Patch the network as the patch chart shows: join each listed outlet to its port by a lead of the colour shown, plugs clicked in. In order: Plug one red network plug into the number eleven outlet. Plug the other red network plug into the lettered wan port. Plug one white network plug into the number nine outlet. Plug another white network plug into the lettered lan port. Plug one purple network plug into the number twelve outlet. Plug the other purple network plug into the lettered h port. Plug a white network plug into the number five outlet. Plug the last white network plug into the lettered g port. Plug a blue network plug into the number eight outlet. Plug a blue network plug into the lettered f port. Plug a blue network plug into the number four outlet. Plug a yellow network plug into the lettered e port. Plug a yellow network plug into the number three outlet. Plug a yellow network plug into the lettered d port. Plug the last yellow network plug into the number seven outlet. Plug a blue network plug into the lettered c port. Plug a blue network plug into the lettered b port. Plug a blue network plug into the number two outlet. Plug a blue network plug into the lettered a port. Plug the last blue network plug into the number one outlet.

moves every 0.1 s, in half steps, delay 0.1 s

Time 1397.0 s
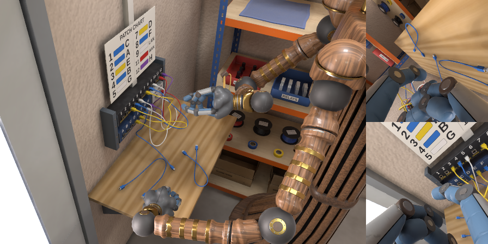C541 R514702506404522518520598492000t500521649i525500679m500476605r475500679e590735585 L499779457526552581484586451000t500479648i515500679m500524605r486500679e582719388

R529600532491512487500
R529598532491514487500t500505494
R529598532491514487500 Lt500495494
R525598532489516487500t500505495 Lt500495495
R523594534489518485500t500505496 Lt500495495
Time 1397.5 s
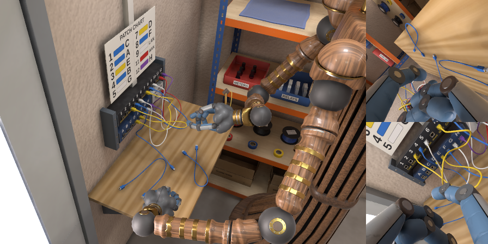C541 R521730515410535526531593480000t500521648i525500679m500475604r475500679e609749588 L499779457526552581484586451000t500479646i515500679m500525604r486500679e582719388

R519592538488518483500 Lt500495496
R515588539486520483500e565532480 Lt500495495
R514586543486522481500e560528473 Lt500494492
R514584543488522479500t500505492e539516483 Lt500495492
R508578543488522479500t500505492 Lt500495492
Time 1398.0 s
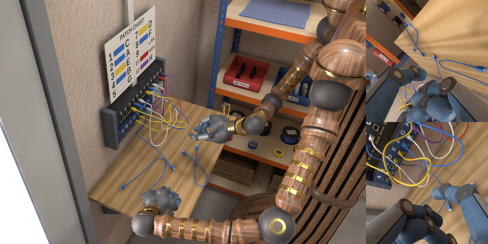C541 R525755524421550536538585465000t500521650i525500679m500476605r475500679e627758585 L499779457526552581484586451000t500479648i515500679m500524605r486500679e582720388

R504576544486522479500
R502570540484518477500
R499562534484514475500 Lt500495494
R495552531482510474500t500505495 Lt500495495
R488546525480506474500t500505496 Lt500495495
